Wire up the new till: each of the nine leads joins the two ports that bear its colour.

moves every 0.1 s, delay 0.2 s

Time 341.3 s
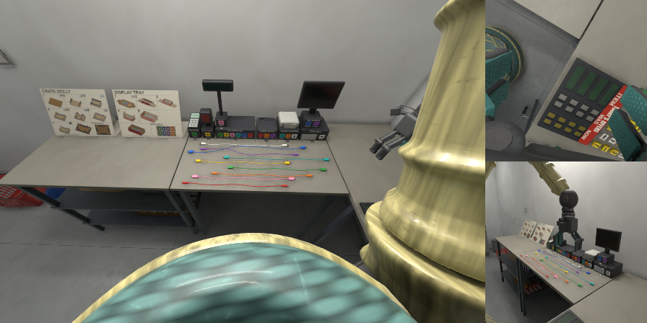C549 R629606351500600499598501518112e551465315 E490549

hold
B503500506
B511500521
R498500502 B520501539
R496501505 B526501551
B527501553
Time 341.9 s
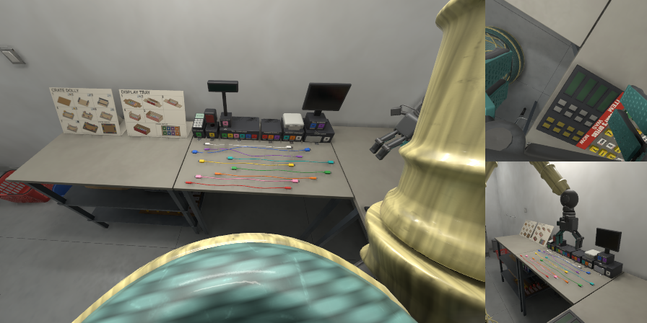C549 R629606352499600500598501518112e550465316 E490549

B524501547
B517501534
B508500515
R502499497
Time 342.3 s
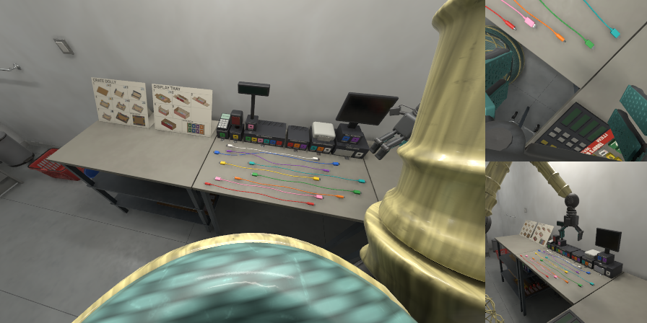C549 R629606351500600499598501518112e551465314 E490549

hold
hold
hold
hold
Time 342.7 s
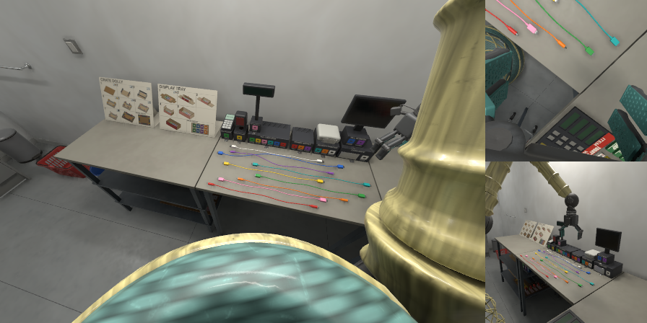C549 R629606352499600499598501518112e551465315 E490549

hold
hold
E492496
E470487
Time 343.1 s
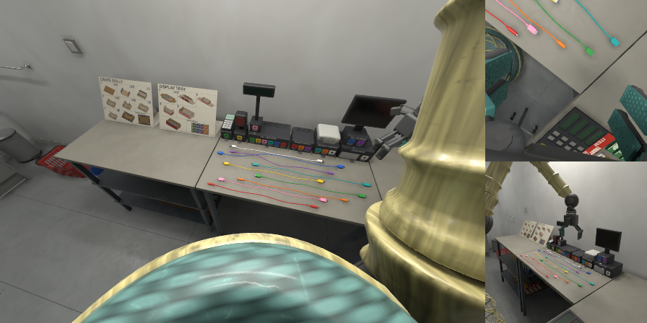C549 R629606352499600499598501518112e551465315 E490549

E446477
E435473
E446477
hold
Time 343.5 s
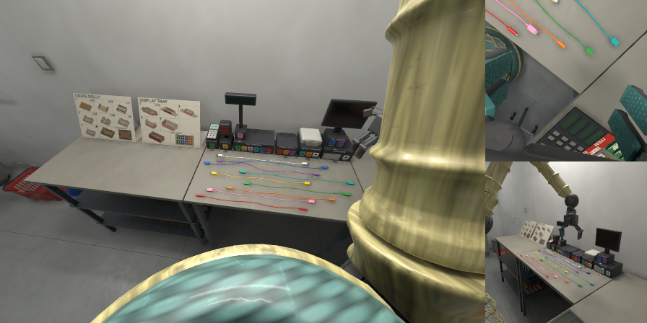C546 R611607368500600499595501532112e539466320 E482546

hold
hold
hold
hold
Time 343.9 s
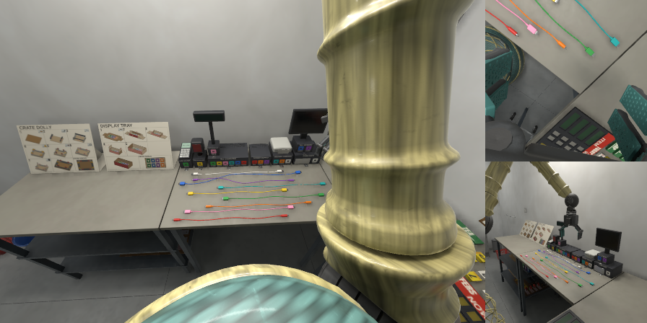C542 R590608382500600499589501545112e525467325 E473542

hold
R499500500500501500497
R497505502500505500500
R494511505501510500493
R489518510501517499500
R486523513501523499492e475522524
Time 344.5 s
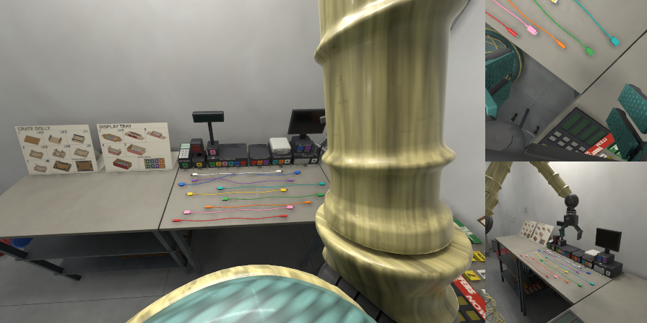C542 R589609383500600499591501542109e524468326 E473542

R483528515501528499500
R481531516502531499492
R482532516502531499500
R483531516502531500491e471533525
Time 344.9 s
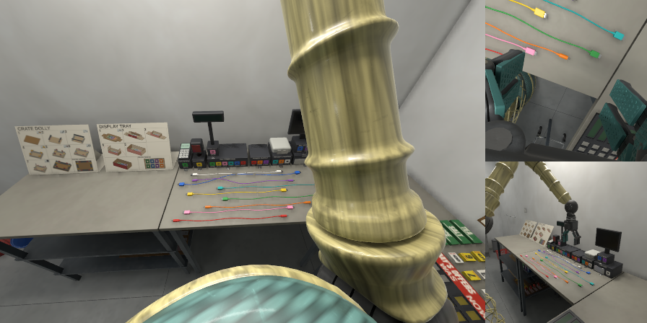C542 R583621389502600500600498504092e512480338 E473542

R481531517502531500500
R480532517501531500492
R481531516501531500500
R483531516502531500492e473537517
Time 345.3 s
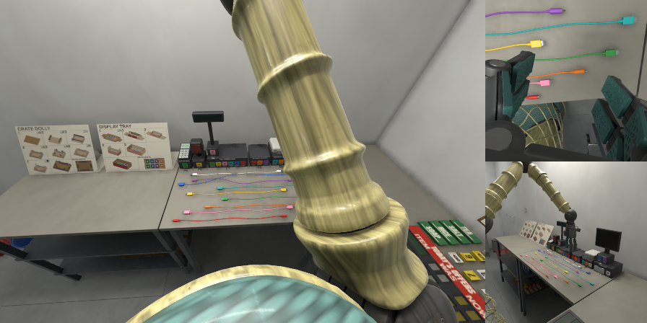C542 R576634395503600501592498462078e502492347 E473542

R482532516502531500500
R481532516501531500500
R481532516501532500500e479537512
R482531516502531500500e479537510
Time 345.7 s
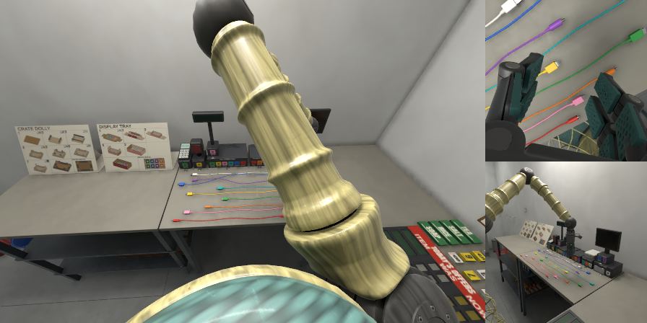C542 R567650404505600501560498420062e488513356 E473542

R483528514502528500500e483533508
R486524512501525500500e488527507
R489518510501519501500e492521505
R493512506501512501500
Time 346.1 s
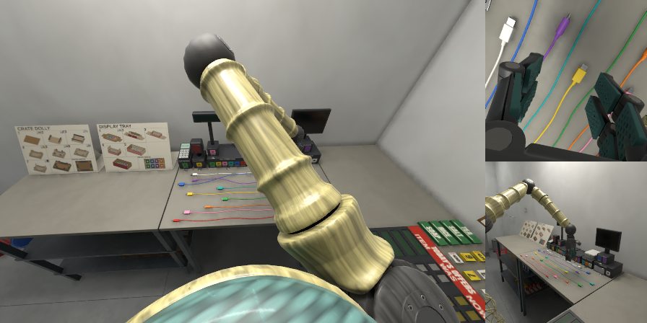C542 R560662410505600500523499403062e481525359 E473542

R497505502500506500500
hold
hold
R500500500
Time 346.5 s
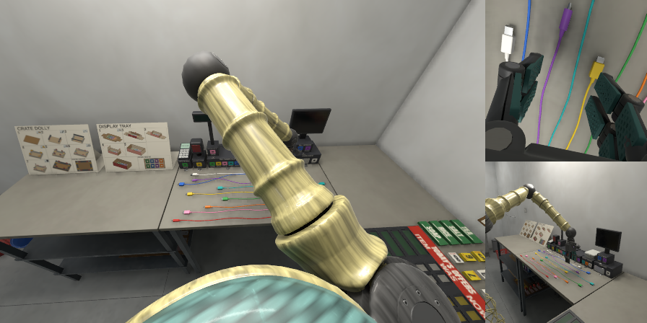C542 R557668413505600499502499400062e478532361 E473542

R501501500
R508502502
R516504506
R525508509501501500500
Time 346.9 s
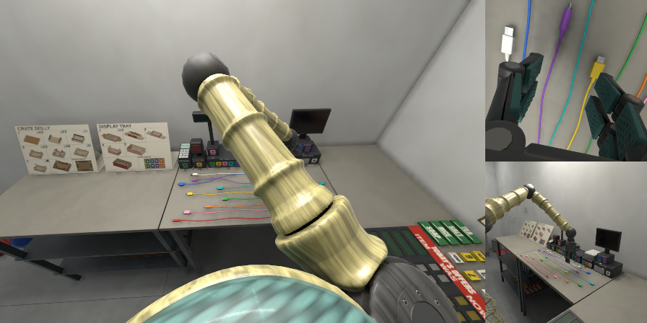C542 R557668413505600499502499400062e478532361 E473542

R529511510501502500500e523511519
R522513507e517513515
R510513504500501500500e510511510
R503509501e504507505
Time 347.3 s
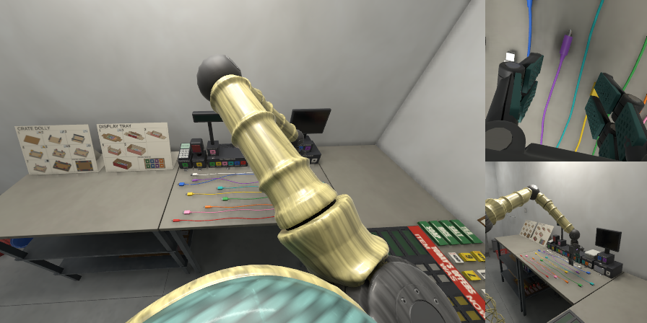C542 R566671416505600500501500400062e486535367 E473542

hold
hold
hold
hold
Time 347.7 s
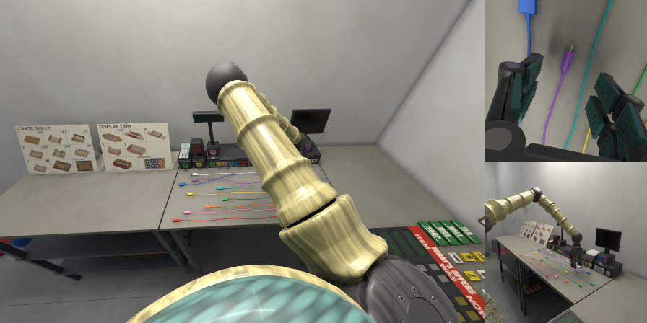C542 R570675418505600499500499400062e489538370 E473542

R499499500
hold
R499499500
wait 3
R499507500500500500460
R499515500
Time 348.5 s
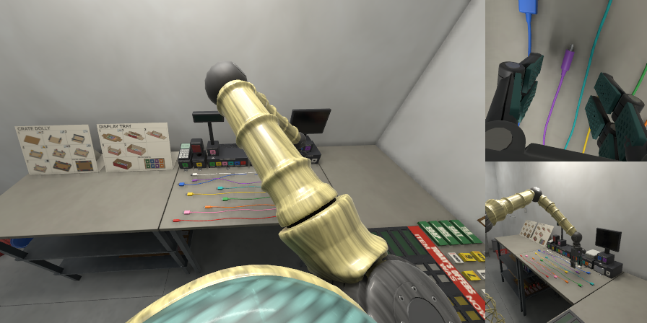C542 R569675418505600499500499400062e489538370 E473542

R500522500
R500524500e503517507
R500520499
R500514499
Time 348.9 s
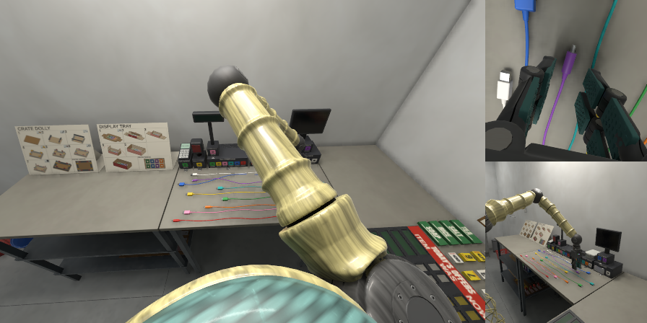C542 R569682418505600499500499400021e491544373 E473542

R500507499
hold
R499499500
R499499500500500500479
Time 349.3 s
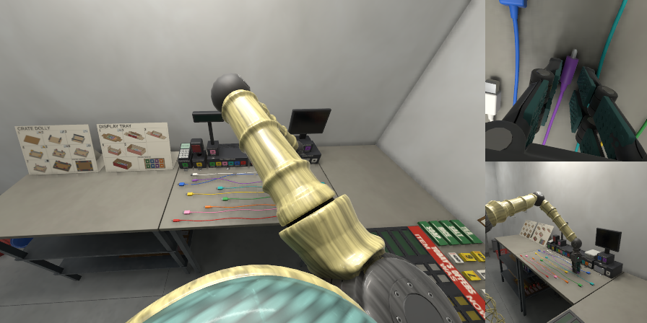C542 R569688418505600499500499400022e492546374 E473542

hold
hold
hold
hold
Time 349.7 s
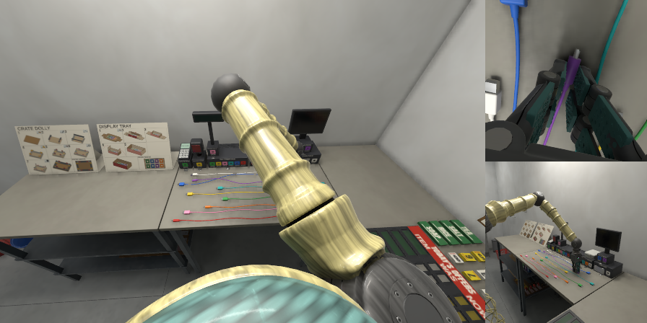C542 R569688418505600499500499400012e492546374 E473542

hold
R500491500500499500500
R500482500500497500500
R500476499500488500500e497482493
R500473499500479500500e499478492
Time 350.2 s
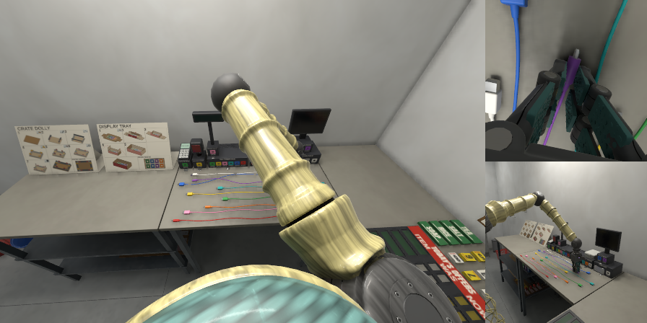C542 R569685418505600500501499400012e491543373 E473542

R503471502500474500500e505473493
R507471505500471500500e511474495
R513473510500469500500e517476498
R517476514500469500500e523479501
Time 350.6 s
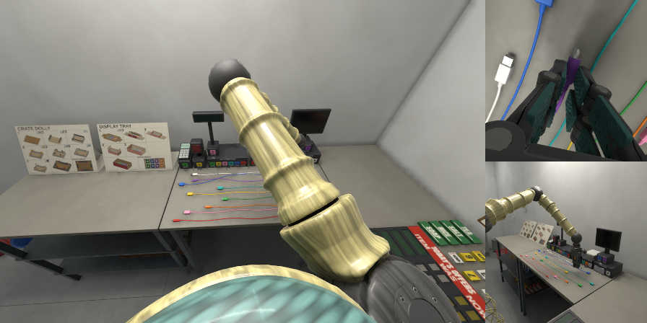C542 R570673419505600501533500406012e494532370 E473542

R520479517500470500500e527481503
R522480517500470500500e529483504
R522479517501469500500e530483503
R521480517501469499500
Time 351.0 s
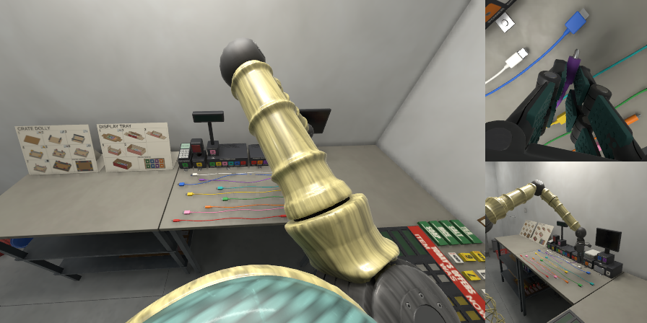C542 R578663425503600503573500431012e505524371 E473542

R521481518501470499500
R520484519501470500500
R516494519500472500500e530496505
R511504518500477500500e522506508
